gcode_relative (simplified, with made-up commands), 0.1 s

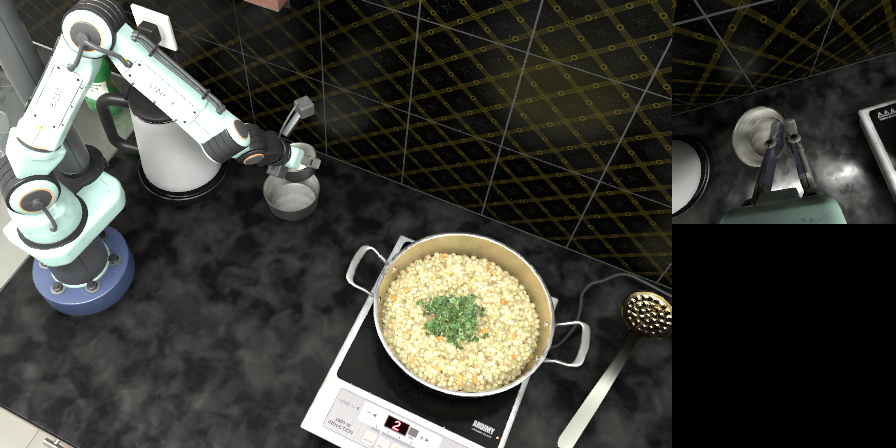R 281 325 177, 9 59 -80, 99 4 13, 3. Camera 736 -258 1144, -30 44 -85, 84 55 -2

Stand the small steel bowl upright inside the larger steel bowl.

G91 G1 X-5.6 Y1.4 Z-14.5 A1.6 B2.9 C-0.2 S0.0
